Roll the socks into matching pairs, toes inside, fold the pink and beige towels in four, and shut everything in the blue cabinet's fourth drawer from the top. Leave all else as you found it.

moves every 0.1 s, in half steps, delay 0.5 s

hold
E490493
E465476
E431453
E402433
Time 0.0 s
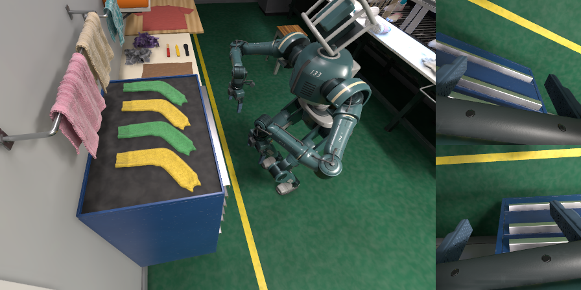C552 R533715493500600501537501407110e536669568 L555722412500600500535500406110e613675364

E388424
E394428
E418444
hold
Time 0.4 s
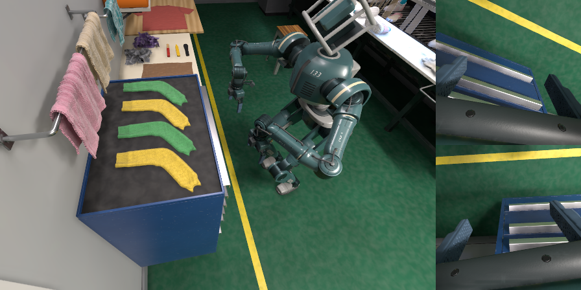C552 R533715493500600501537501407110e536669568 L555722412500600500535500406110e613675364

hold
hold
hold
hold
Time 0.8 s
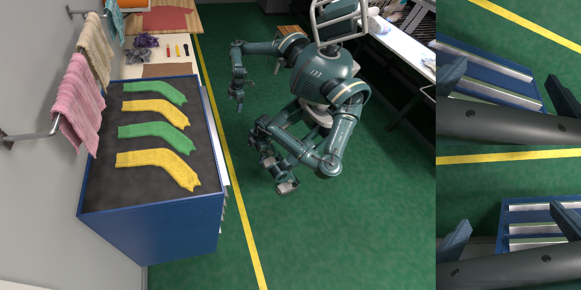C552 R533715493500600501537501407110e536669568 L555722412500600500535500406110e613675364

hold
hold
E504499
E521497
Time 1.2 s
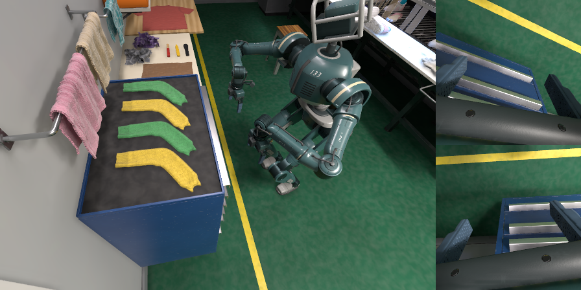C552 R533715493500600501537501407110e536669568 L555722412500600500535500406110e613675364

E548494
E580490
E610486
E634483
E650481
E655481
E650482
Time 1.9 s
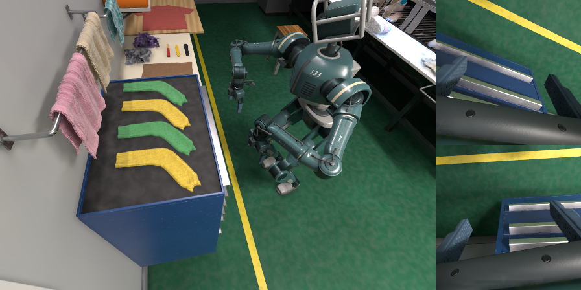C552 R533715493500600501537501407110e536669568 L555722412500600500535500406110e613675364

E636483
E613486
E583490
E549494
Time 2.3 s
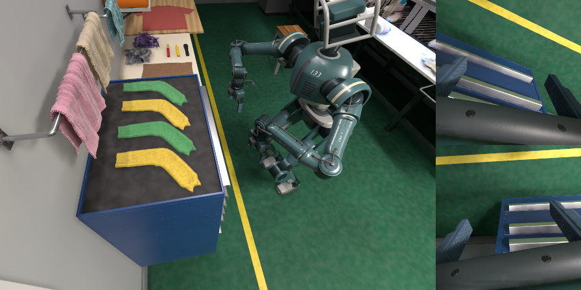C552 R533715493500600501537501407110e536669568 L555722412500600500535500406110e613675364

hold
hold
hold
hold
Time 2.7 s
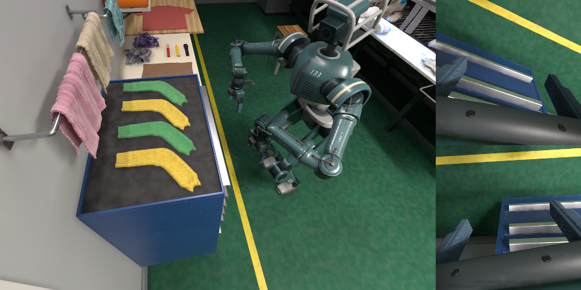C552 R533715493500600501537501407110e536669568 L555722412500600500535500406110e613675364

hold
hold
hold
R500496500 L500494500
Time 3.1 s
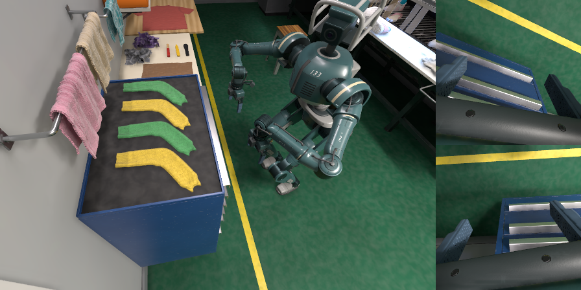C552 R533715493500600501537501407110e536669568 L555722412500600500535500406110e613675364

R500486500e500486500 L500486500e500486500
R500476500e500474500 L500476500e500474500
R500468500e500466500 L500468500e500466500
R500460500e500462500 L500462500e500462500
R500452500e500456500 L500452500e500458500
R500448500e499454499 L500448500e499454499
R500456500e500458500 L500458500e500458500
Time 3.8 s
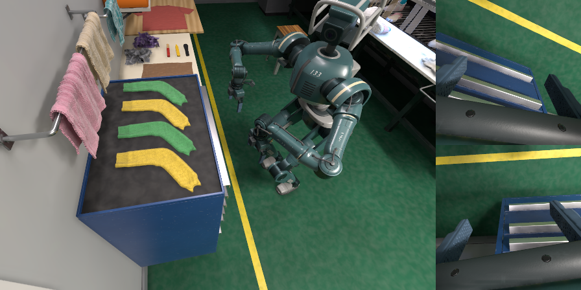C552 R533714493500600501537501407110e536668568 L555720412500600500535500406110e612674364

R500458500e500458500 L500460500e500458500
R500458500e500458500 L500458500e500458500
R500458500e500458500 L500458500e500458500
R500458500e500458500 L500458500e500458500
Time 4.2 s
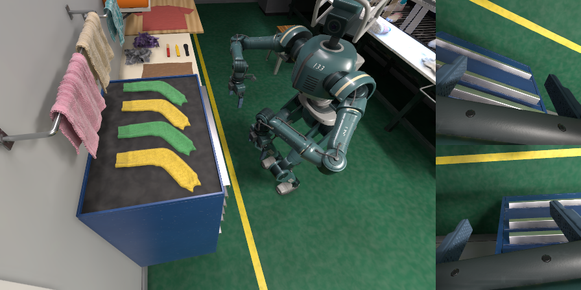C552 R533705493500600501537501407110e536660568 L555711412500600500535500407110e612665364

R500458500e500458500 L500456500e500458500
R500460500e500460500 L500460500e500460500
R500462500e500460500 L500462500e500460500
R500460500e500460500 L500460500e500460500
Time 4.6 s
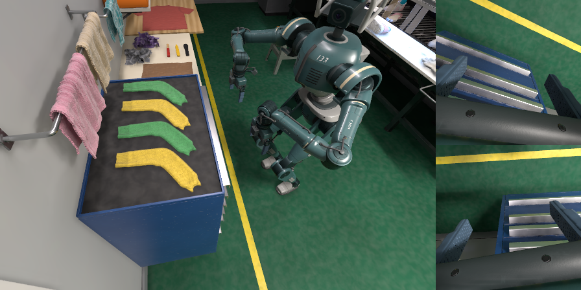C552 R533695493500600501537501407110e536650568 L555702412500600500535500406110e612656364

R500462500e500460500 L500460500e500460500
R500460500e500460500 L500460500e500460500
R500462500e500462500 L500462500e500462500
R500460500e500462500 L500462500e500462500
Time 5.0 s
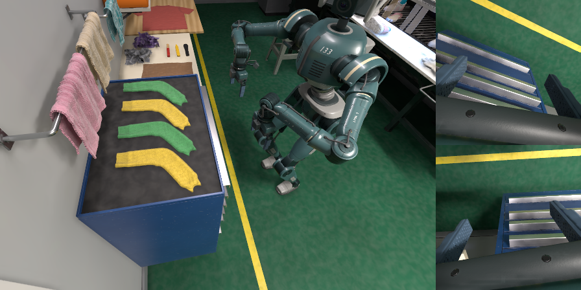C552 R533686493500600501537501407110e536641568 L555692412500600500535500406110e612647364

R500462500e500462500 L500462500e500462500
R500462500e500462500 L500462500e500462500
R500464500e500462500 L500464500e500462500
R500464500e500462500 L500464500e500462500
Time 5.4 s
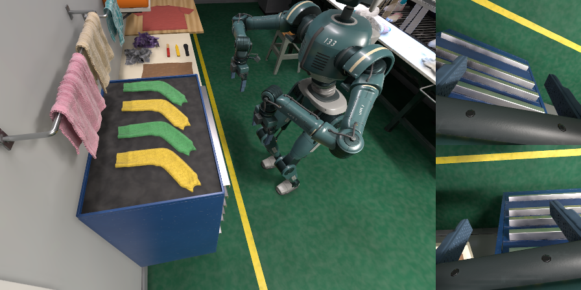C552 R533677493500600501537501407110e536632568 L555684412500600500535500406110e612638364

R500462500e500462500 L500462500e500462500
R500460500e500462500 L500460500e500462500
R500464500e500462500 L500462500e500462500
R500470500e501466501 L500470500e501466501
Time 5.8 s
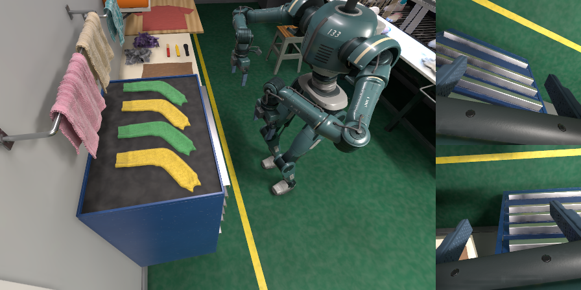C552 R533669493500600501537501407110e536624568 L555675412500600500535500406110e612629364

R500478500e501470501 L500480500e501470501
R500490500 L500490500
hold
hold
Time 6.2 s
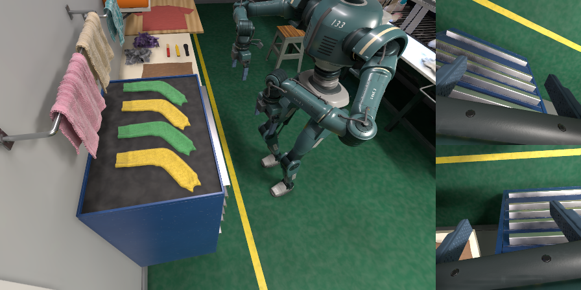C552 R533660493500600501537501407110e536615568 L555667412500600500535500407110e612621364

hold
hold
E498501
E481512
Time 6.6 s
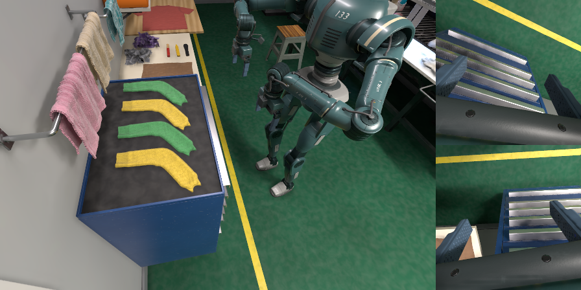C552 R533655493500600501537501407110e536609568 L555662412500600500535500406110e612615364

E454531
E429548
E421555
E434545
hold
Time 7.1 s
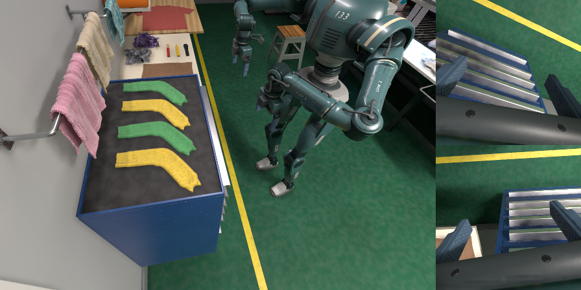C552 R533655493500600501537501407110e536610568 L555662412500600500535500406110e612615364

hold
hold
hold
hold
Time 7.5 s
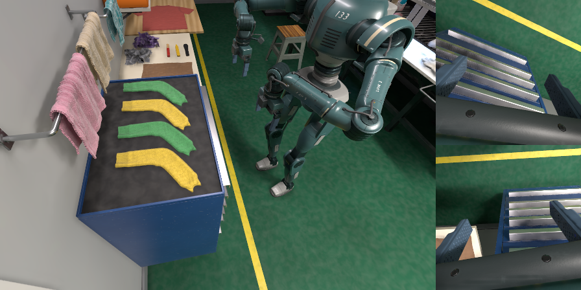C552 R533655493500600501537501407110e536610568 L555662412500600500535500406110e612615364

hold
hold
E499507
E495527
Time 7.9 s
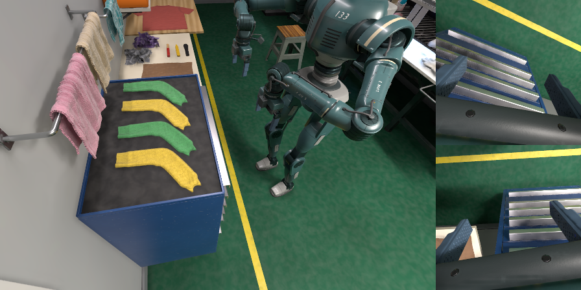C552 R533655493500600501537501407110e536610568 L555662412500600500535500406110e612615364

E490550
E488561
E490549
hold
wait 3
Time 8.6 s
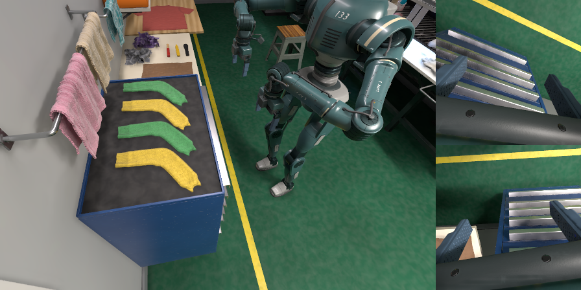C552 R533655493500600501537501407110e536610568 L555662412500600500535500406110e612615364

hold
hold
R493490491499500502480 L499486497510488502500
R488480482498500506500 L497474492519476501500
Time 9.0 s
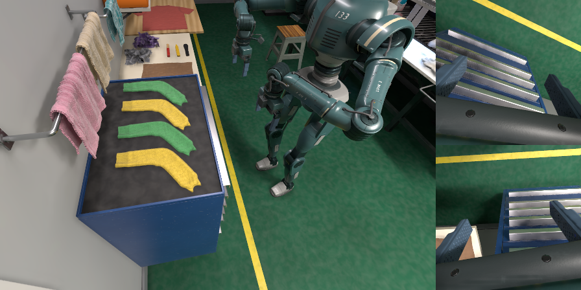C552 R533655493500600501537501407110e536610568 L555662412500600500535500406110e612615364

R486476475498500506500 L495470490523472501500
R484476475498500506500 L495470490525472501500
R483478476498500506500 L495470492525470503500
R485478477497500507500 L495470492523470502500
R483478476497500507500 L495470490523472502500
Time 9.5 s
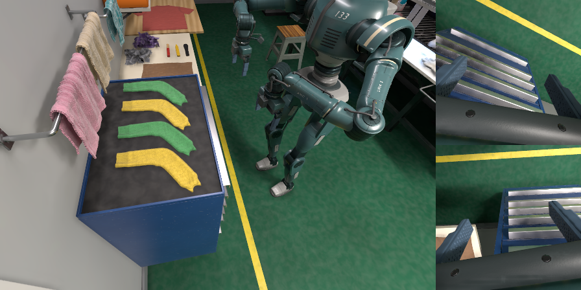C552 R532654492499600500537501407103e536609567 L555660412499600504541504409110e613615363

R483480476498500506500 L494472489523472502500
R483482476498500506500 L494472489523472501500
R482482474496500505500 L492472488523472501500
R482482474496500505500 L491474490523472502500
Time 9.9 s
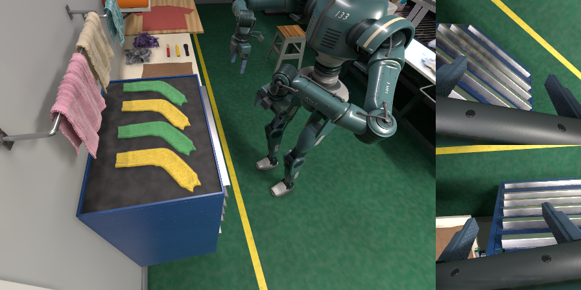C552 R529649487494600498537501407090e533608563 L554654409495597522560521423110e620614360

R484484475498500506500 L491476490523472502500
R484486475497500507500 L492476488523472501500
R482486476497500507500 L492476486523472501500
R482488474498500506500 L491476486523472502500
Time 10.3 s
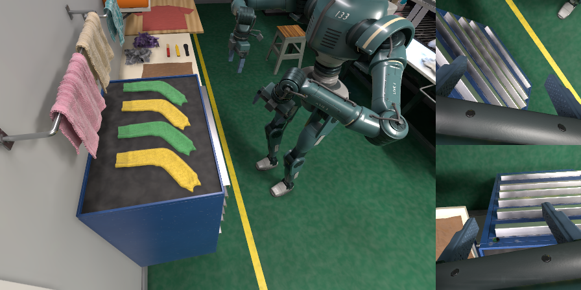C552 R525645481490599496536501407090e531606558 L552647407488592537574533442110e626613358

R482490474498500506500 L490478487525472503500
R482490474497500507500 L489480485525470503500
R482490474497500507500 L489482485523470501500
R483492472497498507500 L490480487523472501500
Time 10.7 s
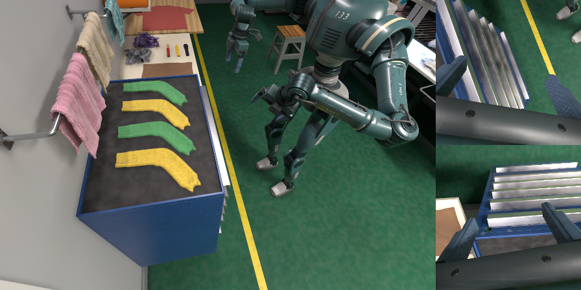C552 R522641476485599494536500407090e530604553 L550642404478585549584542466110e632612356

R481494471497500507500 L489480485523472502500
R481492471497500507500 L489482483523472502500
R481492471497500507500 L488482482523472502500
R479494470497500507500 L488482482523472502500
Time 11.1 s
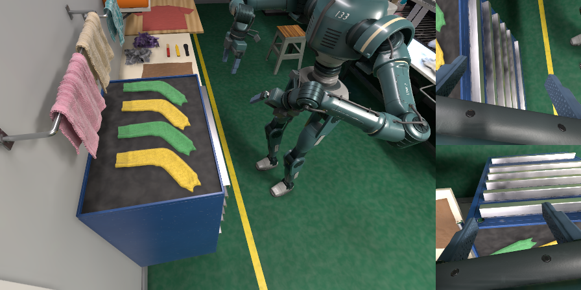C552 R518639470480598492536500407090e529603548 L548637401464574556588547494110e639612355

R479494470497500507500 L487482484523472502500e529486498
R479492470497500507500 L488484482523472501500
R481494471497500507500 L486484482523472501500
R481494471497500507500 L486484480523472502500
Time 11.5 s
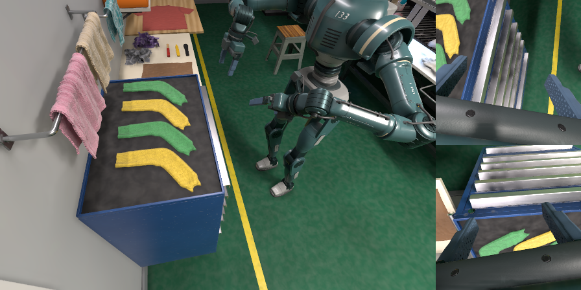C552 R514637464475596490537500407090e528602543 L546633398451564559586547521110e645611355

R480494469495500507500 L486484480523472502500
R479494470496500509500 L486484480523472502500
R480496469497500507500 L486486480523470502500
R478496468497500507500 L486486480525470501500
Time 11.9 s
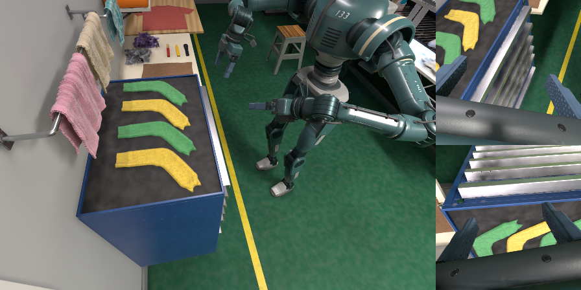C552 R509636457470595489537500407090e527600538 L543629394437553557578542547110e651608354

R478496468497500507500 L487488478525472501500
R478494468497500507500 L485488477523472502500
R478496468497500507500 L485490477523472502500
R480498469496500509500 L485490477523472501500
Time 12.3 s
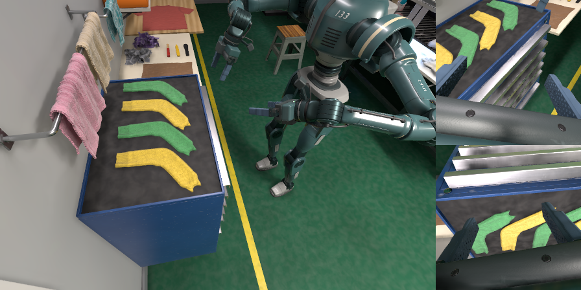C552 R505635451464592486537500407090e527599533 L540626389425542551565533569110e655606354

R479498470497500507500 L487494478522472500500
R487498478498500506500 L491496484514480501500
R492498488 L495498490508490501500
R496500494 L496498494504494500500
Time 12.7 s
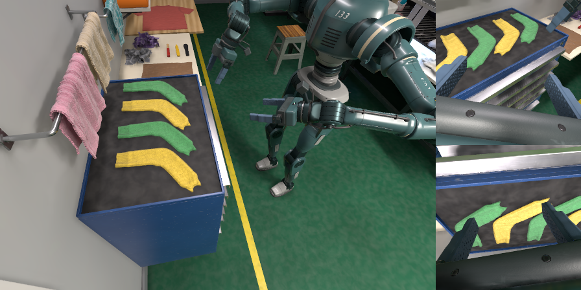C552 R500634443460590484537500407090e527598527 L537623385414533540547519586110e659604354

R496500494497500501500 L498498495504494500500
R497500492 L498498495504494500500
R495500492499500502500 L498498495504494500500
R494500493 L489496511504498501500e490530505
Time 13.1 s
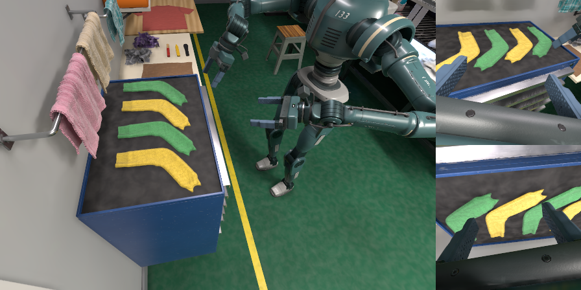C552 R497633438455588483537500407090e528597522 L534622381408527529532507595110e659602354

R496500494e502506494 L486494520504500501500e486572514
R496500494499500502500 L496500500506496500500e496598526
R496500494 L507504477504490500500e508580529
L509504478502492501500e511540517
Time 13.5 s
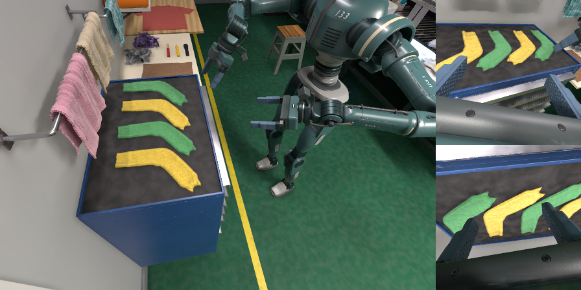C552 R496633436455587482537500407090e528597521 L534621380407527525527504596110e659601354

L503498493
hold
hold
hold
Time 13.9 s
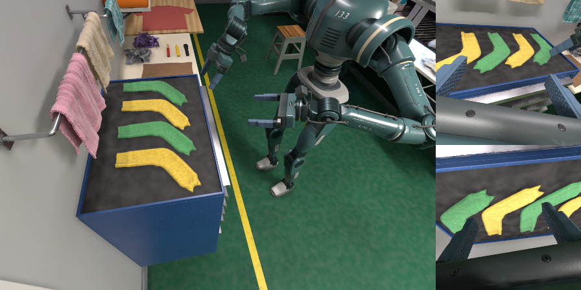C552 R494633435454587482536500407090e529598519 L532621380406525524525500597110e657614357

hold
B501502499
R500500500 B504505498
B507509497
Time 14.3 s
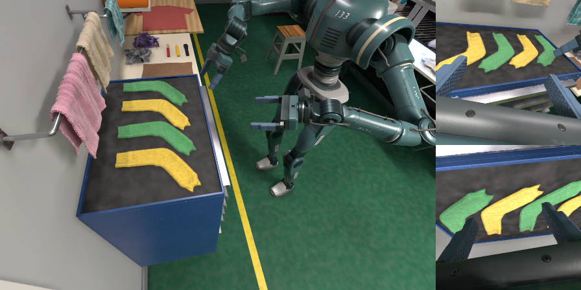C552 R494633435454587482537500407090e529598519 L533621378406525522522500597110e659619359

B510514496
B513517495
B515520493
B517523492
B519527491
B522530490
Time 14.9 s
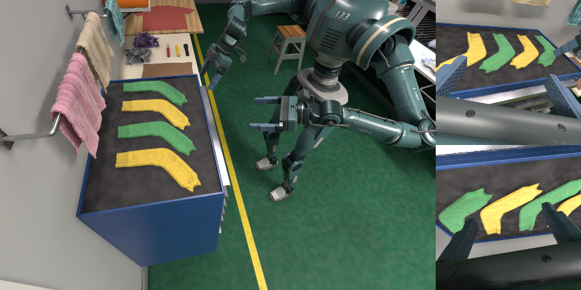C552 R493633433453587482536500407090e528598517 L532621377406525522523500597110e657619356

B523532490
B525533489
B526534488
B527536488
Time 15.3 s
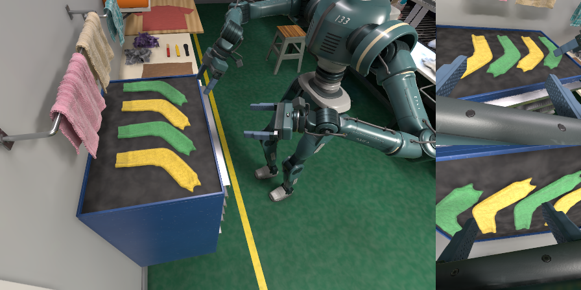C552 R490633426453587483534500406090e526598509 L527621369406525524525500597110e652619346

B527537488
B528537488
B528537487
B528538487
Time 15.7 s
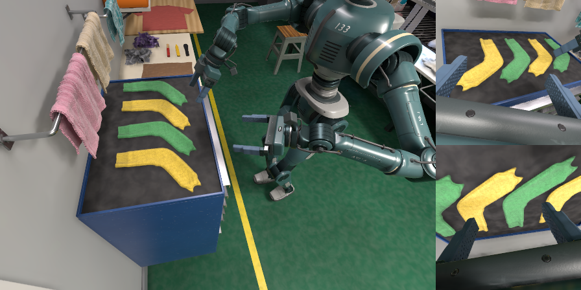C552 R483633413453587484531500405090e522598496 L519621355407525527528500596110e643619329

B527537488
B526536488
B525534489
B524532489
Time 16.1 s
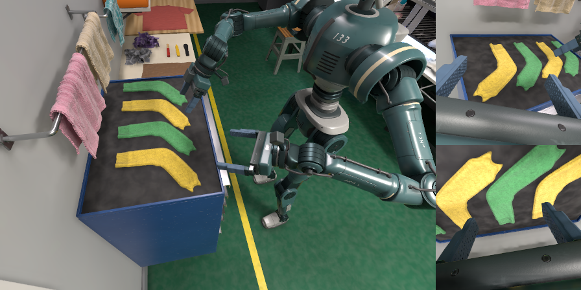C552 R475633400452587486528500404090e517598480 L508621340408525530531500595110e631619309

B522530490
B521527491
B518524492
B516522493
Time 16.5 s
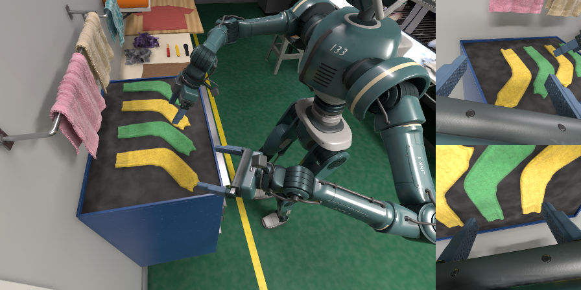C552 R466633386452587488524500403090e512598465 L497621326409525534535500594110e619619290

B514519494
B511515495
B508511496
B505507497
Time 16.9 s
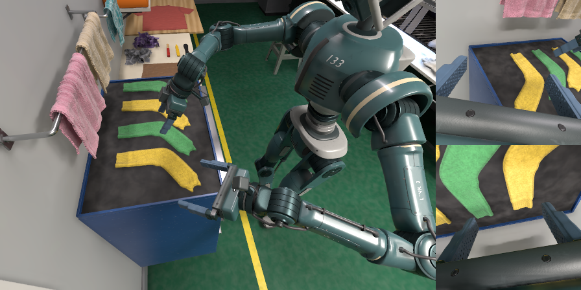C552 R459633376451587490521500402090e506598453 L488621314410525537538500593110e609619275

B503504499
hold
hold
hold
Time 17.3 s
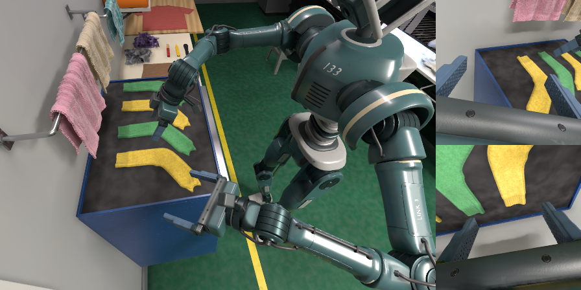C552 R454633369451587491519500402090e503598446 L482621307411525538540500592110e602619265

R472524495
R445550490
R439560489
R445556490
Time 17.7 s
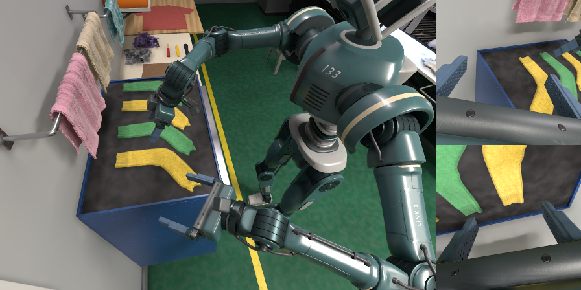C552 R453633368451587491519500402090e502598444 L480621305411525539540500592110e600619263

R453552491
R461548493
R469546494
R474546495
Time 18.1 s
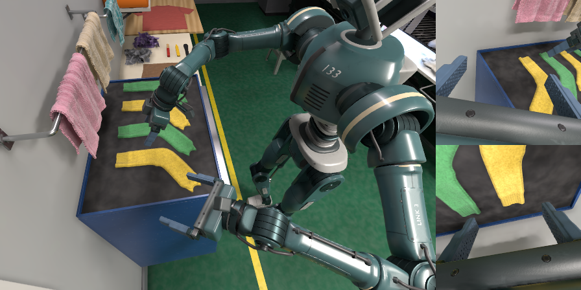C552 R447638367451587491519500402090e503599441 L480621305411525539540500592110e600619263

R480542496
R484540497
R488538498
R490534498
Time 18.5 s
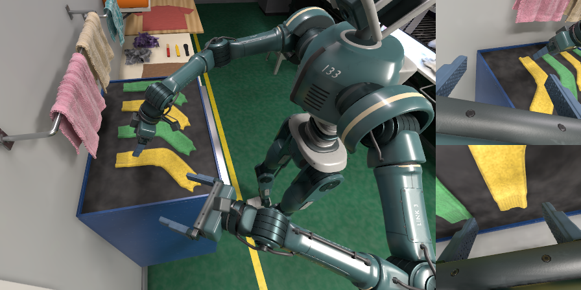C552 R436650364451587491519500402090e504603433 L480621305411525539540500592110e600619263

R496520499
hold
hold
hold
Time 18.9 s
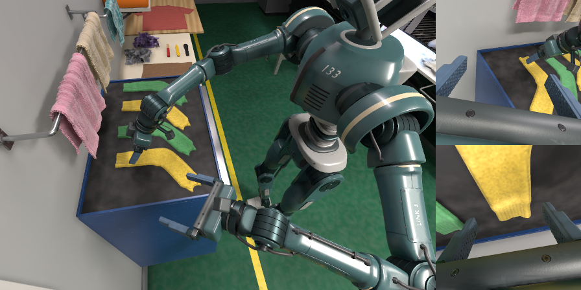C552 R432659364451587491519500402090e506606427 L480621305411525539540500592110e600619263

R498504500
R498508500
R500510500
R500508500
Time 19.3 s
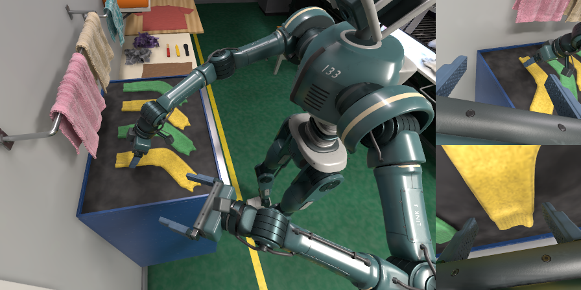C552 R430664363451587490519500402090e507608424 L480621305411525539540500592110e600619263

R500508500
R500508498502500502500
R500510498
R500510500
